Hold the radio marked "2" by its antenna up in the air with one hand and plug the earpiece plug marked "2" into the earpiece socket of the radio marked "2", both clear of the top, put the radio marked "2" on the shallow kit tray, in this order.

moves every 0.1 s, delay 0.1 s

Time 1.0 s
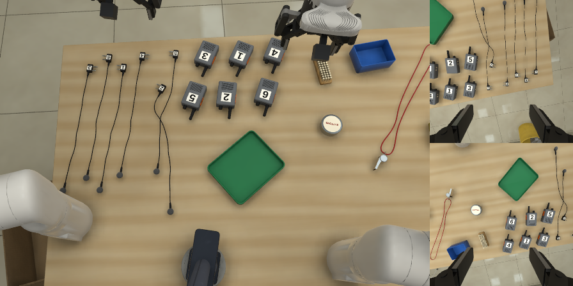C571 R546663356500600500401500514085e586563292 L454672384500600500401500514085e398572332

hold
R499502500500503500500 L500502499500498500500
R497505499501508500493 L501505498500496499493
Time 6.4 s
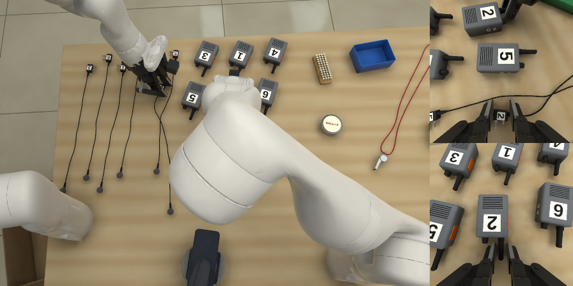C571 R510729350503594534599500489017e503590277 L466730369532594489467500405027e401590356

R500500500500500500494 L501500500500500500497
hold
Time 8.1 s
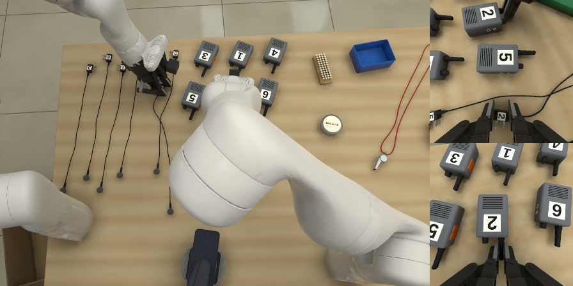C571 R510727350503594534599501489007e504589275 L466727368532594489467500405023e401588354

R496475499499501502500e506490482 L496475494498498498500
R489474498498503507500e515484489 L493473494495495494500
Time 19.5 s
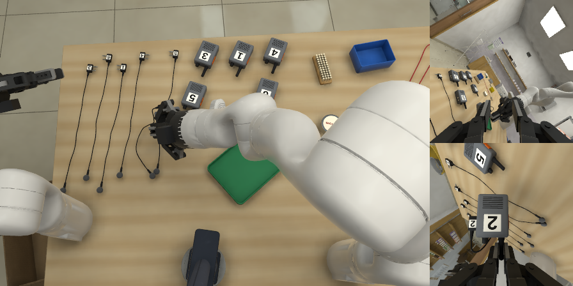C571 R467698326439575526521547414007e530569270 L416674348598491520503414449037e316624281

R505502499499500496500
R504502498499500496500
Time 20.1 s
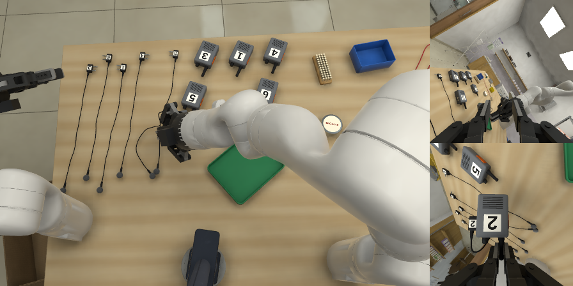C571 R471700325447581525524543413007e534567271 L416674348598491520503414449037e316625282

R505503497499500495500
R506503497499500495500e505498504
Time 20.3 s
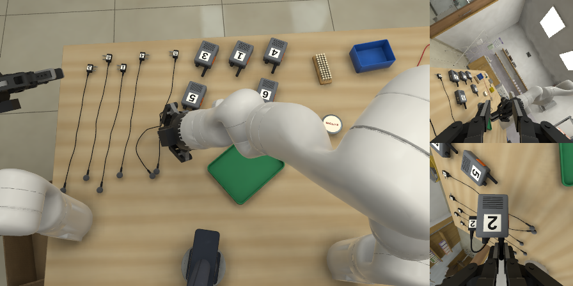C571 R471700324449583525526542413007e536567272 L416674348598491520503414449037e316625282

R505502499499500496500
R504503499499500496500
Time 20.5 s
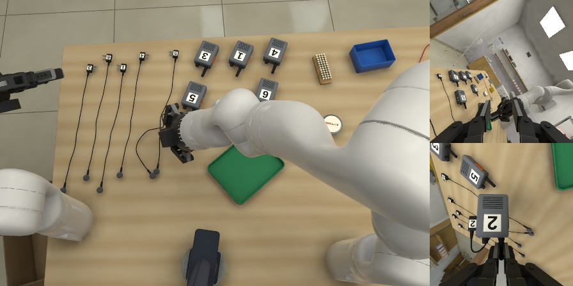C571 R473701324452584524527540413007e537566273 L416674348598491520503414449037e316625282

R503501500500500497500
R505502499500500496500
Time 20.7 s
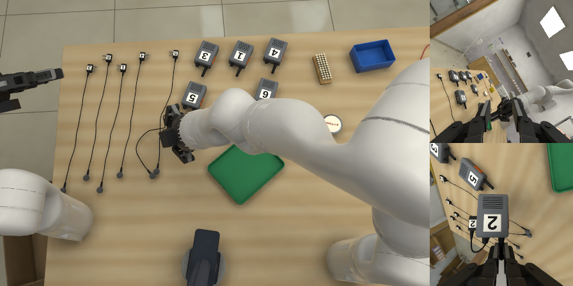C571 R473701324454586524528539412007e538566273 L416674348598491520503414449037e316625282

R505503498499500496500
R505503498499501495500e495501494
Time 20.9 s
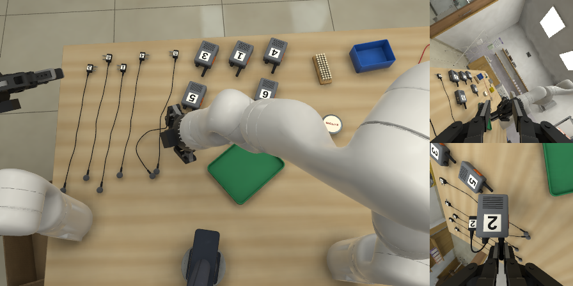C571 R475702323457587523530538412007e537566272 L416674348598491520503414449037e316625282

R507505498499501494500e489503489
R510505498499501492500
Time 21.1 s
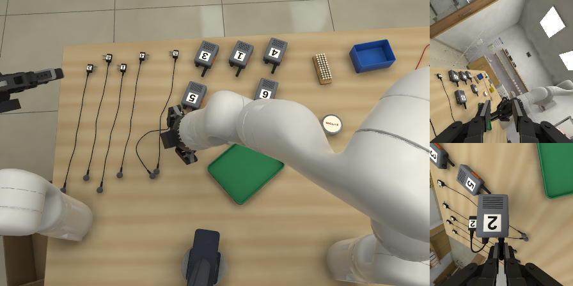C571 R476702323461589523530536412007e535566270 L416674348598491520503414449037e316625282

R512507497498501490500
R511506497499501491500
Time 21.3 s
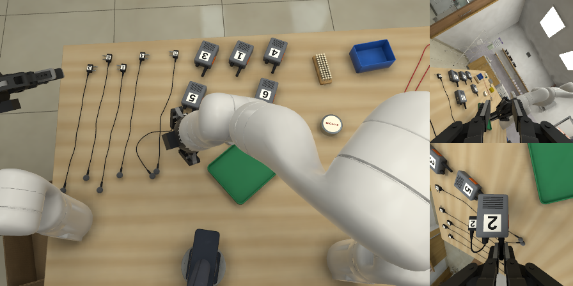C571 R478704322466591522532533411007e533567267 L416674348598491520502414449037e316625282

R511507497498500491500e479510480
R511506497498500491500e480511482
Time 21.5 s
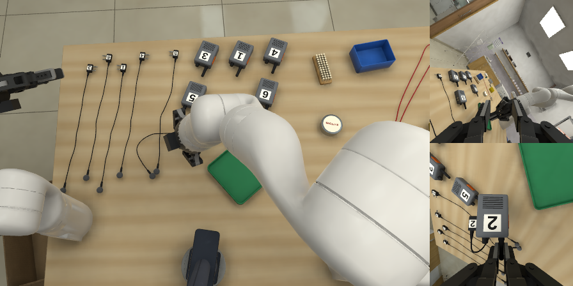C571 R481705322472594521533530410007e529569262 L416674348598491520502414449037e316625282

R510505497498501491500e481511485
R513508496498501488500e478514485
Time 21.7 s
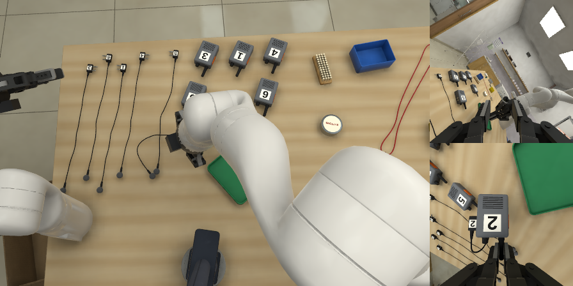C571 R484706321480596519535525410007e523572257 L416674348598491520502414449037e316625282

R520512494497501482500e468522482
R527515492496501478500e462528484
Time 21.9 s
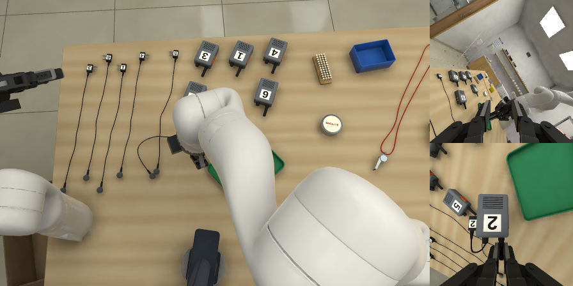C571 R488709320493598517537518409007e517576253 L416674348598491520502414449037e316625282

R531516490495501476500e462531489
R534519489495502475500e461536493
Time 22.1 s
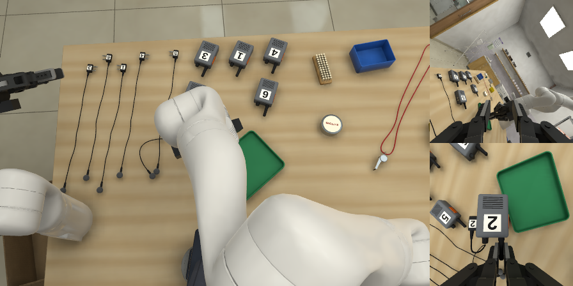C571 R493711318505599515539512408007e513579252 L416674348598491520502414449037e316625282

R533521487496502479500
R529521485497501487500
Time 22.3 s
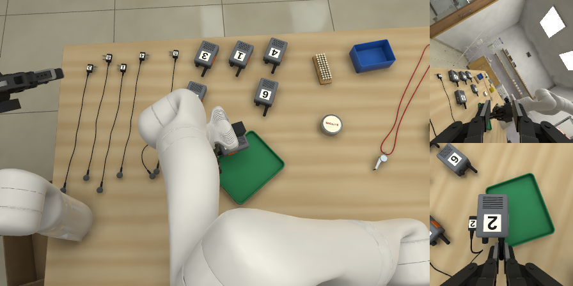C571 R501715316524597511538501408007e505586250 L416674348598491520503414449037e316625282

R524520485498500494500
R520519486
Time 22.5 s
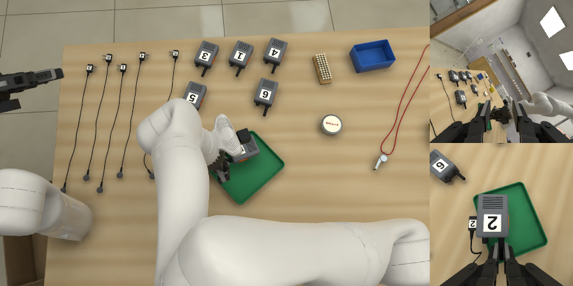C571 R506720313531595509538497407007e500591249 L416674348598491520503414449037e316625282

R514516488500500499500
R508513491
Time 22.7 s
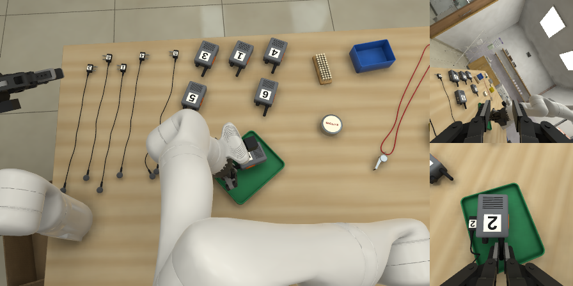C571 R511724310532594509538496407007e499593249 L416674348598491520503414449037e316625282

R504509495
R502506498
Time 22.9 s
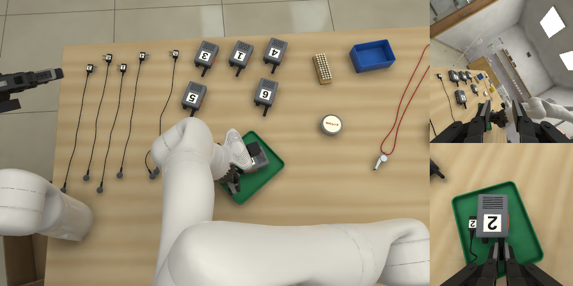C571 R512727308532594509538496408007e498594248 L416674348598491520503414449037e316625282

R500504499e501498506
R500502499e503495508
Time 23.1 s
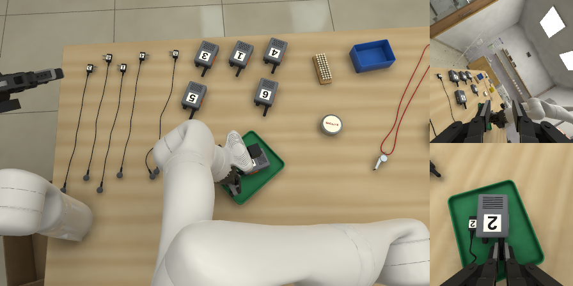C571 R512728308532594509538496407007e497594248 L416674348598491520503414449037e316625282

Re503496505
hold
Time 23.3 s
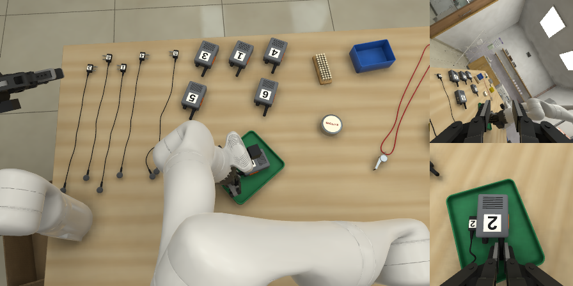C571 R512728308532594509538496407007e498593250 L416674348598491520503414449037e316625282

hold
R500500500500500500510
hold
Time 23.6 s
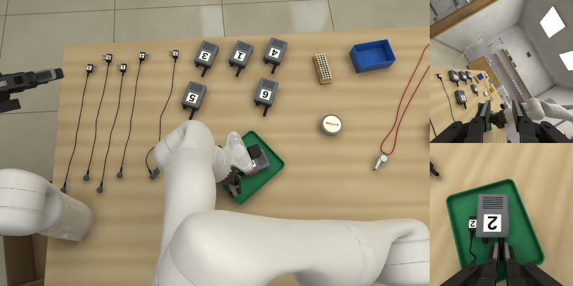C571 R512728308532594509538496407007e498593251 L416674348598491520503414449037e316625282

hold
hold
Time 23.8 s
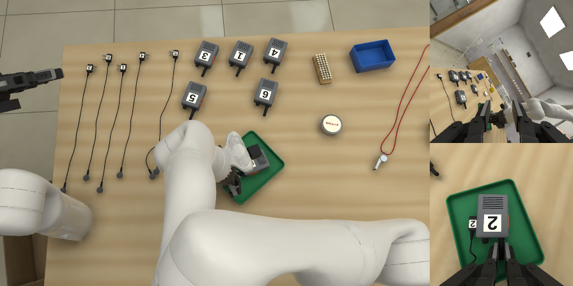C571 R512728308532594509538496407015e498593251 L416674348598491520503414449037e316625282

R500500500500500500503
hold
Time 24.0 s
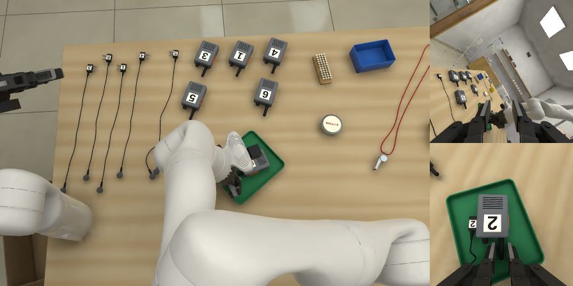C571 R512728308532594509538496407017e498593251 L416674348598491520503414449037e316625282

R500496500
R499491500
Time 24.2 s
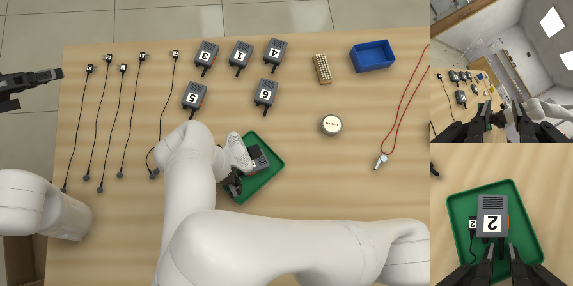C571 R512728308532594509538496407020e498593251 L416674348598491520503414449037e316625282

R498482500
R498472499
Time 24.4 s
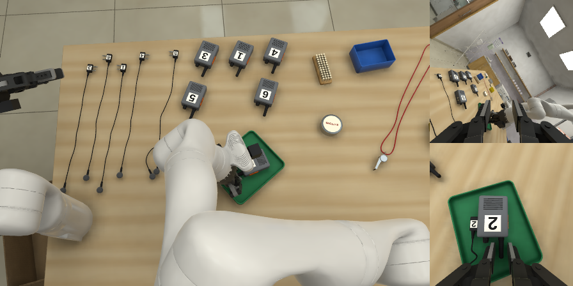C571 R512726308532594509538496407020e500592250 L416674348598491520503414449037e316625282

R495460499
R494450498
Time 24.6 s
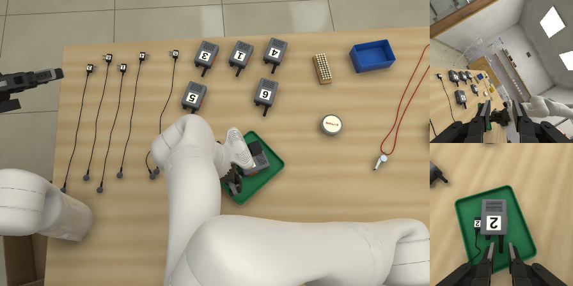C571 R512720307532594509538496407020e503588248 L416674348598491520503414449037e316625282

R494452499
R496464499
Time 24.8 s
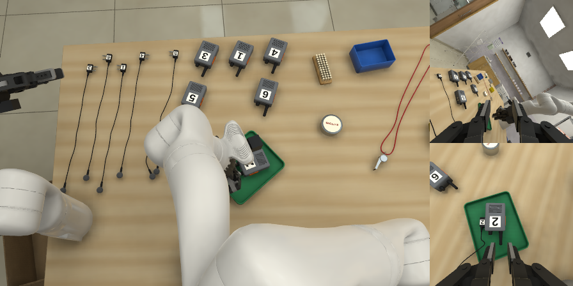C571 R510706307531595509538496407020e513580245 L416674348598491520502414449037e316625282

R498479499
hold
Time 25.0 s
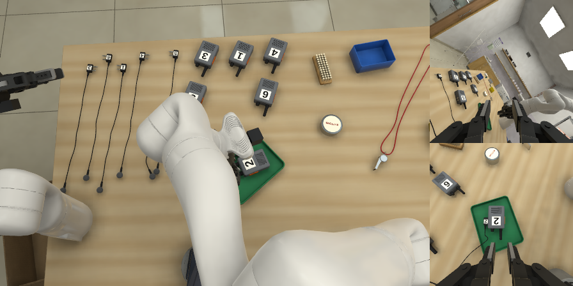C571 R509701307531595509538496407020e515579244 L416674348598491520502414449037e316625282

R501499500
R500500500
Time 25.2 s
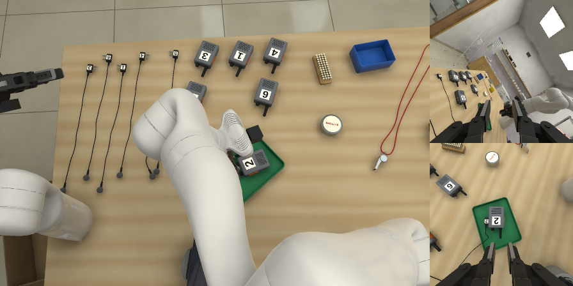C571 R509699307532594509538496407020e516578244 L416674348598491520502414449037e316625282

hold
hold
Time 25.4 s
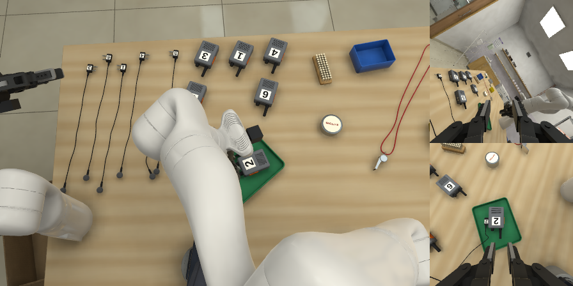C571 R509699307532594509538496407020e516578244 L416674348598491520503414449037e316625282

hold
hold
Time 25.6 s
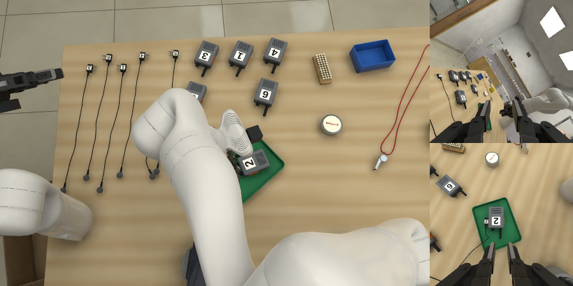C571 R509699307532594509538496407020e516578244 L416674348598491520503414449037e316625282

hold
hold
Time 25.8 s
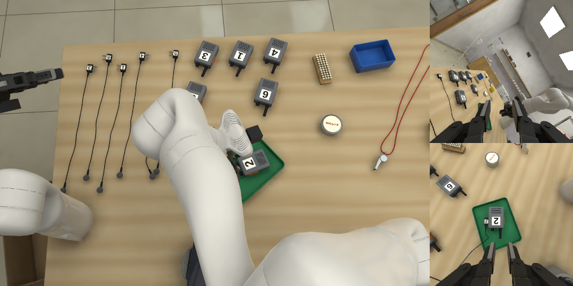C571 R509699307532594509538496407020e516578244 L416674348598491520503414449037e316625282

hold
hold
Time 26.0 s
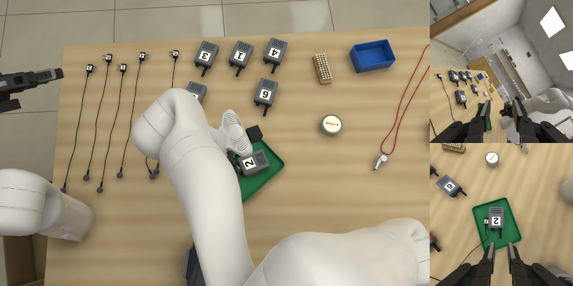C571 R509699307532594509538496407020e516578244 L416674348598491520503414449037e316625282

done
